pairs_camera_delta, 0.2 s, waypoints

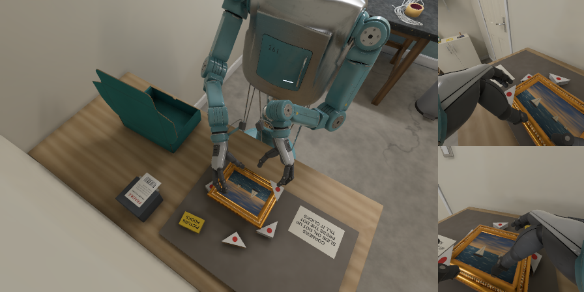R 52 113 862, 53 74 41, -55 67 -49, 96, tips 14 -12 123, 21 106 124, 4 107 125. L 179 97 854, -41 73 54, -68 -64 36, 78, tips 15 0 124, 22 -93 125, 4 -94 125. Base. Camera 922, -1 -52 -85

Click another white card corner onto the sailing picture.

R: position x=+0 y=+0 z=+1 thumb thumb_x=+0 thumb_y=+0 thumb_z=+1 index index_x=+0 index_y=+0 index_z=+0 middle middle_x=+0 middle_y=+0 middle_z=+0 | L: position x=+0 y=+0 z=+0 grip=+1 thumb thumb_x=+0 thumb_y=+0 thumb_z=+0 index index_x=+0 index_y=+0 index_z=+0 middle middle_x=+0 middle_y=+0 middle_z=+0 | base forward=+1 left=+5 turn_left=-0.3
